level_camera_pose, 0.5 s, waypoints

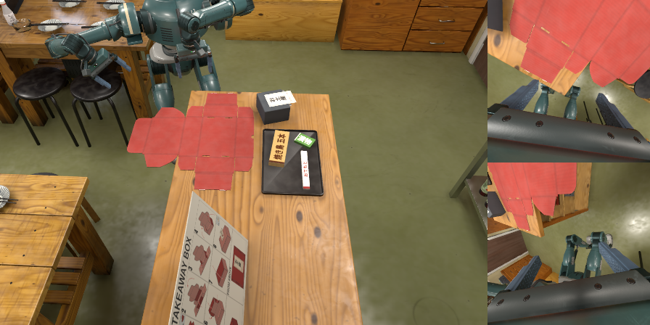R -518 950 1252, 56 82 14, -80 58 -17, 110. L -196 905 1225, 0 100 0, -96 0 -30, 110. Base. Camera 1940, 0 77 64, 100 0 0
R370737563556582514420558483110 L451726556500600500404500470110 B500500500

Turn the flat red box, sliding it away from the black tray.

R400741557522596515409526467110
